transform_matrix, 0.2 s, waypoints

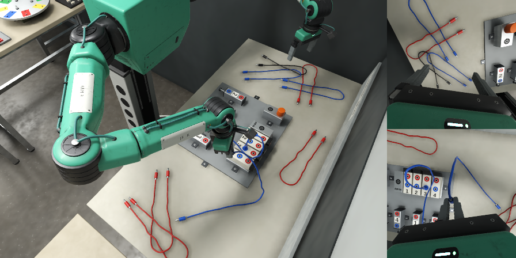R 567 -179 193, 25 9 -96, 32 -95 -1, 11. L 556 431 210, -1 0 -100, -39 -92 1, 110. Base. Camera 725 -598 956, -34 46 -82, 81 59 -1
right matrix: 0.915 0.315 0.252 0.567 0.301 -0.949 0.094 -0.179 0.269 -0.010 -0.963 0.193; gripper: 0.011
left matrix: 0.922 -0.386 -0.006 0.556 -0.386 -0.922 -0.004 0.431 -0.004 0.006 -1.000 0.210; gripper: 0.110
base: 0.000 0.000 0.000

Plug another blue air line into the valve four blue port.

right matrix: 0.797 0.415 0.438 0.570 0.359 -0.910 0.209 -0.135 0.485 -0.009 -0.875 0.178; gripper: 0.000
left matrix: 0.923 -0.385 -0.007 0.556 -0.385 -0.923 -0.004 0.431 -0.005 0.007 -1.000 0.210
